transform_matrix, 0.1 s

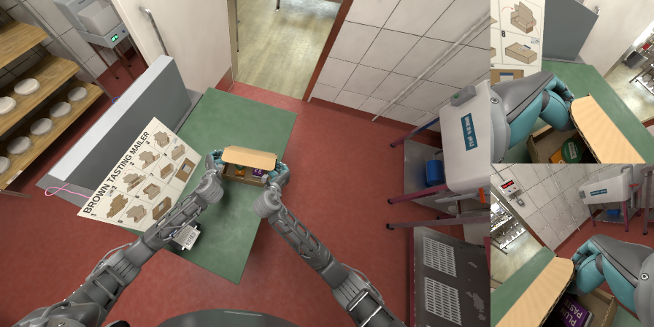R 511 -95 1007, 78 32 -54, 29 -95 -14, 25, tips 15 27 124, 21 67 125, 4 67 125, -12 67 121. L 543 121 1007, 66 -52 -55, -53 -84 15, 25, tips 15 -28 124, 21 -67 126, 5 -67 125, -13 -67 121. Base. Head 5 66. Camera 219 5 1663, 41 3 -91, 8 -100 0
right matrix: 0.558 0.294 0.776 0.511 0.055 -0.946 0.319 -0.095 0.828 -0.135 -0.544 1.007; gripper: 0.025; thumb: 0.015 0.027 0.124; index: 0.021 0.067 0.125; middle: 0.004 0.067 0.125; ring: -0.012 0.067 0.121
left matrix: 0.533 -0.528 0.661 0.543 -0.189 -0.836 -0.515 0.121 0.824 0.150 -0.546 1.007; gripper: 0.025; thumb: 0.015 -0.028 0.124; index: 0.021 -0.067 0.126; middle: 0.005 -0.067 0.125; ring: -0.013 -0.067 0.121
base: 0.000 0.000 0.000
head: 0.081 1.152

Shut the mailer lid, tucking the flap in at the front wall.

right matrix: 0.558 0.294 0.776 0.495 0.055 -0.946 0.319 -0.104 0.828 -0.136 -0.545 1.018; middle: 0.004 0.068 0.125
left matrix: 0.533 -0.528 0.661 0.530 -0.190 -0.836 -0.515 0.135 0.824 0.149 -0.546 1.018; gripper: 0.024; thumb: 0.015 -0.027 0.125
